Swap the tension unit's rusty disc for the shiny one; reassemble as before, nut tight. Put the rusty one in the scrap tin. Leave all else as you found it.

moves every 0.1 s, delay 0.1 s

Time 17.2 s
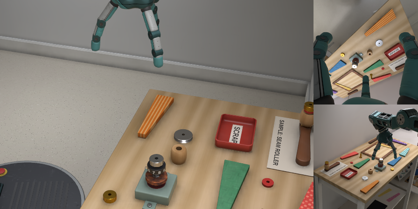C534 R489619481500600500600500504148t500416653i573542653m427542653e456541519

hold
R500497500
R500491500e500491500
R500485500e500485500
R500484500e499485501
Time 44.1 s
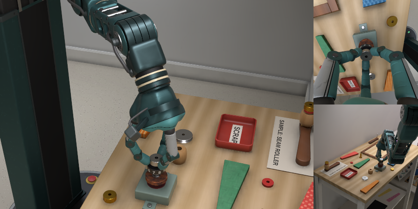C534 R500656433500600500445500584020t500483651i517510652m484509651e463602508

R498499501501450500500t500527484m531482476
R498499501501441500500
R499499500500439500500
R499498500500438502500
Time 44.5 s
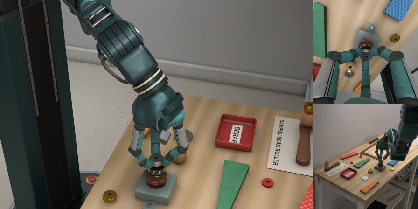C534 R500656433499600500405499531020t500483651i517510652m485509651e462599503

R499498500500438503500
R500498500499438505500
R500498500498438505500
R500497500497438504500
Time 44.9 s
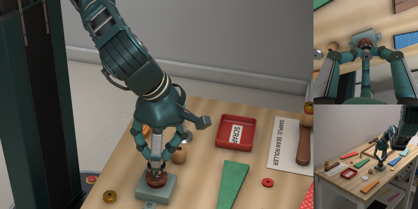C534 R499656434495600496415494448020t500483651i517510652m485509651e465589490

R500497500497438503500
R500497499498438502500
R500497499499438501500
R500497499499438501500
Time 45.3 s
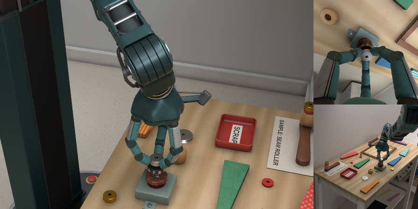C534 R499656434499599489484489402019t500483651i517510652m485509651e472579482

R500497499499438500500
R501496499499438500500
R501496499500438500500
R502497499500438501500t500526485i466480472m532482476
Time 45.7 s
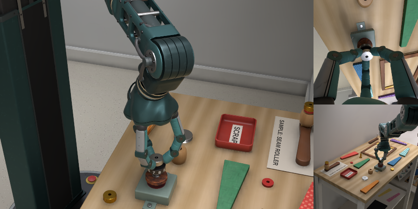C534 R499656433508599492564488424019t500484651i517510652m485509651e478574481

R502497499500438502500
R503497500499438503500
R503497500499438504500
R503497501498438505500
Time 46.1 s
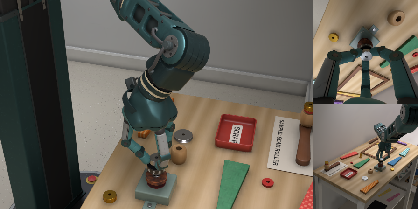C534 R499656433509600500600491499020t500483651i517510652m485509651e479581488

R503497502497438505500
R502497503497438504500
R501497503497438503500
R501497503498438501500
